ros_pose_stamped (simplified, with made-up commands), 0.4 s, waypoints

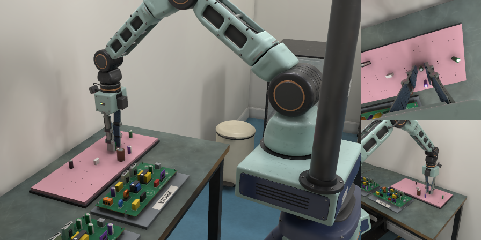R 607 -3 27, 1 0 -100, 15 -99 0, 26. Base. Camera -236 931 630, 49 -78 -39, -85 -53 0
pose: {position: {x: 0.6074, y: -0.0029, z: 0.0269}, orientation: {x: 0.997, y: 0.073, z: 0.003, w: 0.001}}
gripper: {position: 0.0257}
base: {forward: 0.0000, left: 0.0000, turn_left: 0.000}

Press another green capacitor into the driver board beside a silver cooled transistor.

pose: {position: {x: 0.6071, y: -0.0025, z: 0.0260}, orientation: {x: 0.997, y: 0.073, z: 0.003, w: 0.001}}
gripper: {position: 0.0000}
